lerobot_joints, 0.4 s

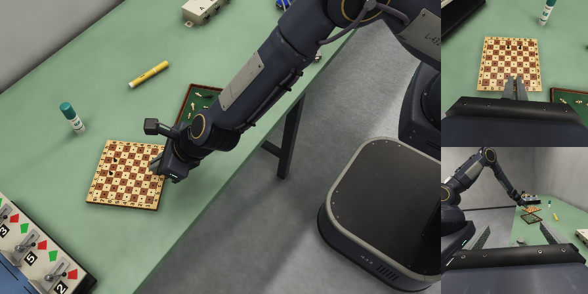R joints 15 45 3 99 60 79 38, 454 -62 215, -9 99 -7, 100 8 -2, 110. L joints 28 45 -28 87 98 17 71, 518 604 45, 58 29 -76, 45 -90 0, 5. Torso joints 524. Camera 134 809 755, 36 -39 -85, -79 -61 -5
{"right_j1.pos": 15.1, "right_j2.pos": 44.8, "right_j3.pos": 3.2, "right_j4.pos": 99.4, "right_j5.pos": 60.1, "right_j6.pos": 79.1, "right_j7.pos": 38.1, "right_grip.pos": 100, "left_j1.pos": 27.6, "left_j2.pos": 44.8, "left_j3.pos": -28.4, "left_j4.pos": 86.5, "left_j5.pos": 97.7, "left_j6.pos": 16.8, "left_j7.pos": 71.3, "left_grip.pos": 4, "t1.pos": 524.4}

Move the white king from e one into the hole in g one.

{"right_j1.pos": 15.1, "right_j2.pos": 44.8, "right_j3.pos": 3.2, "right_j4.pos": 99.4, "right_j5.pos": 60.1, "right_j6.pos": 79.1, "right_j7.pos": 38.1, "right_grip.pos": 100, "left_j1.pos": 23.7, "left_j2.pos": 44.7, "left_j3.pos": -28.7, "left_j4.pos": 88.9, "left_j5.pos": 107.5, "left_j6.pos": 14.8, "left_j7.pos": 63.7, "left_grip.pos": 3, "t1.pos": 524.4}
